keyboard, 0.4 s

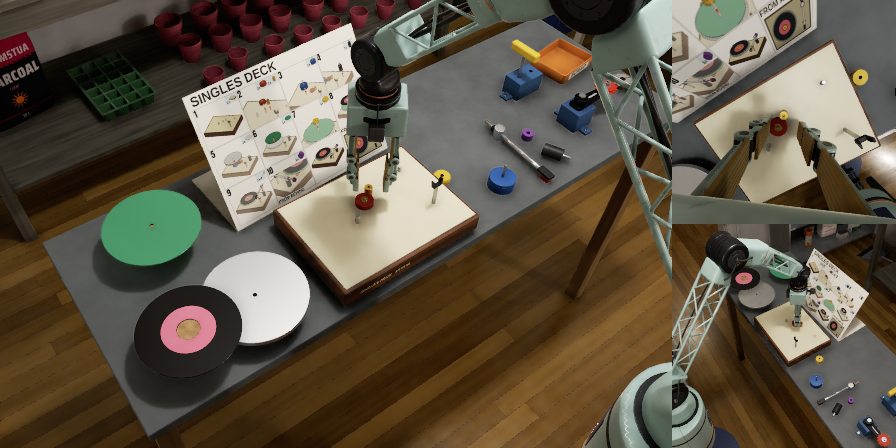R 90 1077 1037, 0 100 0, 100 0 -3, 54. Camera 1207, 1 76 64, 100 -1 0

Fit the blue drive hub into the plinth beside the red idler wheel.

> d79 w38
